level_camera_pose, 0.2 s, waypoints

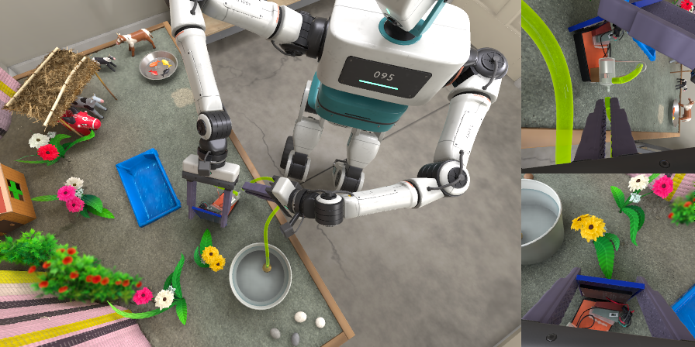R -136 701 157, -15 77 -62, -97 1 24, 79. L -29 726 248, -72 57 39, -49 -82 31, 8. Camera 782, 1 93 38, 100 -1 0
R466675289485577438403501524079 L493682312428557539451418531008

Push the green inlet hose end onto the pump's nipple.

R467675288489577437402501518060 L492682312428557540451418528000
